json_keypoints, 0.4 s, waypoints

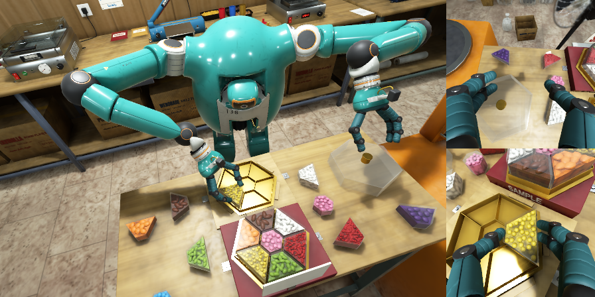R 444 -83 50, 44 51 -74, 70 -71 -7, 51, tips 0 -34 145, 12 34 146, -12 34 146. L 445 321 199, 64 12 -76, 18 -98 0, 79, tips 0 49 145, 12 -48 146, -12 -48 146. Camera 858 -94 683, -69 0 -72, 9 99 -9
{"right": {"points": [391.6, -143.9, 138.6, 419.5, -57.6, 52.4, 469.1, -107.6, 47.4], "thumb": [0.0, -34.0, 145.1], "index": [11.5, 33.9, 146.4], "middle": [-11.5, 33.6, 146.4]}, "left": {"points": [368.7, 306.5, 290.7, 454.4, 272.0, 199.3, 436.1, 369.7, 199.4], "thumb": [0.0, 48.9, 145.3], "index": [11.5, -47.6, 146.3], "middle": [-11.5, -47.6, 146.3]}}

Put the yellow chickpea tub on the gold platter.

{"right": {"points": [392.4, -144.7, 153.9, 416.5, -54.3, 68.1, 474.1, -112.9, 62.2], "thumb": [0.0, -41.5, 145.3], "index": [11.5, 41.0, 146.5], "middle": [-11.5, 40.8, 146.5]}, "left": {"points": [369.0, 306.5, 290.9, 454.6, 271.8, 199.5, 436.3, 370.0, 199.6], "thumb": [0.0, 49.2, 145.2], "index": [11.5, -47.7, 146.3], "middle": [-11.5, -47.7, 146.3]}}
